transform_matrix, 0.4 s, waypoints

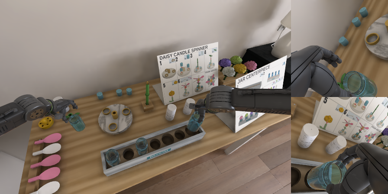R 430 -272 172, -18 2 -98, 95 -27 -18, 42, tips 13 12 104, 20 67 106, 6 67 105, -8 36 47, -18 35 43. L 529 313 132, 0 0 -100, -96 27 0, 67, tips 13 0 105, 20 -80 106, 6 -79 106, -9 -34 55, -18 -33 50. Base. Head -6 49. Camera 131 -8 673, 65 -7 -76, -10 -99 0
right matrix: 0.266 0.947 -0.178 0.430 0.964 -0.267 0.019 -0.272 -0.029 -0.176 -0.984 0.172; gripper: 0.042; thumb: 0.013 0.012 0.104; index: 0.020 0.067 0.106; middle: 0.006 0.067 0.105; ring: -0.008 0.036 0.047; little: -0.018 0.035 0.043
left matrix: -0.266 -0.964 -0.002 0.529 -0.964 0.266 -0.002 0.313 0.002 0.001 -1.000 0.132; gripper: 0.067; thumb: 0.013 0.000 0.105; index: 0.020 -0.080 0.106; middle: 0.006 -0.079 0.106; ring: -0.009 -0.034 0.055; little: -0.018 -0.033 0.050
base: 0.000 0.000 0.000
head: -0.100 0.854

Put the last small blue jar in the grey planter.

right matrix: 0.268 0.954 -0.131 0.428 0.961 -0.274 -0.029 -0.272 -0.064 -0.119 -0.991 0.135; gripper: 0.027; thumb: 0.015 0.033 0.100; index: 0.019 0.055 0.104; middle: 0.006 0.057 0.102; ring: -0.009 0.035 0.047
left matrix: -0.266 -0.964 -0.002 0.526 -0.964 0.266 -0.001 0.313 0.002 0.002 -1.000 0.096; gripper: 0.056; thumb: 0.013 -0.007 0.105; index: 0.020 -0.076 0.106; middle: 0.006 -0.074 0.105; little: -0.017 -0.032 0.050
head: -0.098 0.854
